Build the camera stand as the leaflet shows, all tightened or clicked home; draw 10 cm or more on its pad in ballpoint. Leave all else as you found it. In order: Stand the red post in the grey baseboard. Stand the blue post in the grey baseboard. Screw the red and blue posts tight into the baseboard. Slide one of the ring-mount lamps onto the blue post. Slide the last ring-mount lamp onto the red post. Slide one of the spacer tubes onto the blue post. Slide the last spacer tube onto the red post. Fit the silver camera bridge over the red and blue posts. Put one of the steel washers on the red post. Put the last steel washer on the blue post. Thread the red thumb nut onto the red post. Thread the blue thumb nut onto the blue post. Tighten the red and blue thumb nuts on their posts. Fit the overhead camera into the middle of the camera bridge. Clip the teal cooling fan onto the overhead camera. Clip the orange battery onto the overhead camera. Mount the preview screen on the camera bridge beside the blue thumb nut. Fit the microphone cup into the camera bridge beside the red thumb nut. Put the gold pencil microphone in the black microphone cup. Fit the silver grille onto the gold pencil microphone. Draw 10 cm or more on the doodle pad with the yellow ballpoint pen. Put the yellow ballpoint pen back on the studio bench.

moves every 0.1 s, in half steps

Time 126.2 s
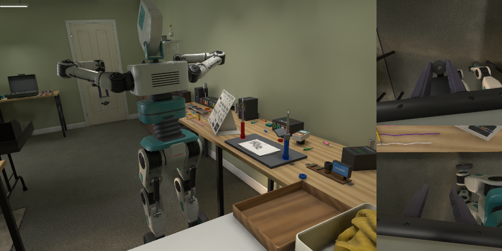C517 R480575694500600500525500403051e555512696 L347575666499600500587500549031e326509594

B438500500
B435500500
B432500500
B431500500
B431500500
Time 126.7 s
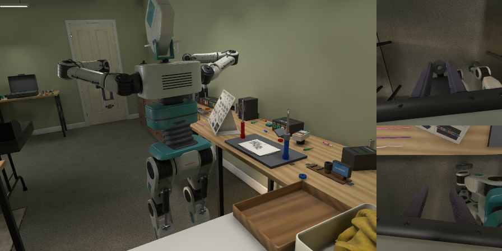C517 R498575662500600500525500403051e573512664 L365575634499600500587500549031e344509562

B431500500
B433500500
B436500500
B440500500
B445500500
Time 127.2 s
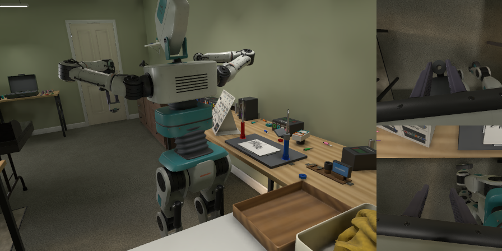C517 R514575633500600500525500403051e590512632 L381575605499600500587500549031e362509530

B450500500
B456500500
B463500500
B471500500
B479500500
